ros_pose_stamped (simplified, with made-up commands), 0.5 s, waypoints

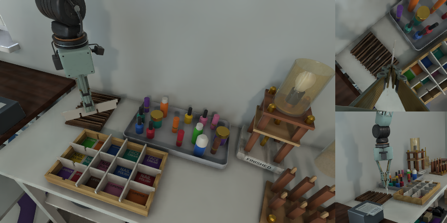R 684 292 110, 1 1 -100, -18 -98 -1, 4. Base. Camera 556 -288 589, 50 55 -67, 79 -61 9
pose: {position: {x: 0.6845, y: 0.2918, z: 0.1098}, orientation: {x: -0.996, y: 0.088, z: -0.006, w: 0.006}}
gripper: {position: 0.0036}
base: {forward: 0.0000, left: 0.0000, turn_left: 0.000}

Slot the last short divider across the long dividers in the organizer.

pose: {position: {x: 0.6163, y: 0.1843, z: 0.1176}, orientation: {x: -0.979, y: -0.205, z: -0.001, w: 0.001}}
gripper: {position: 0.0000}
base: {forward: 0.0001, left: -0.0001, turn_left: 0.000}
